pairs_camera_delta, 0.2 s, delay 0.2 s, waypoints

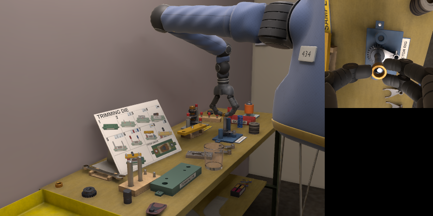R 338 42 1838, 8 98 19, 86 4 -52, 17, tips 0 -22 158, 15 17 160, -15 18 160. Base. Camera 573, -3 -98 -22

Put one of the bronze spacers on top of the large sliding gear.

position x=+1 y=+8 z=+1 rotation rx=+0.1 ry=+0.0 rz=+0.0 grip=-15 thumb thumb_x=+0 thumb_y=+6 thumb_z=-2 index index_x=+0 index_y=-6 index_z=-3 middle middle_x=+0 middle_y=-9 middle_z=-5 | base forward=+0 left=+0 turn_left=+0.0
